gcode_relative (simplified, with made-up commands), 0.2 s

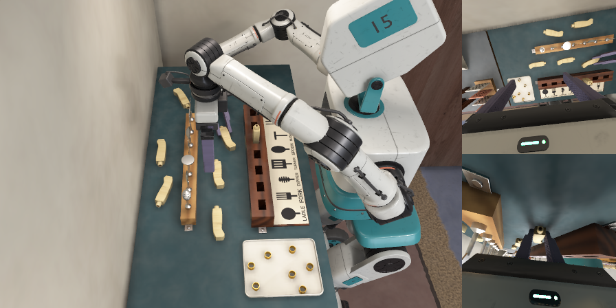R 428 -256 19, -23 73 -65, -96 -30 1, 29. L 468 103 339, 0 0 -100, 0 -100 0, 128. Base. Camera 438 804 1106, -2 -66 -75, -100 3 0

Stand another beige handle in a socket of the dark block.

T1 G91 G1 X-10.5 Y-2.4 Z26.9 A-4.7 B-1.3 C-6.5 S19.2
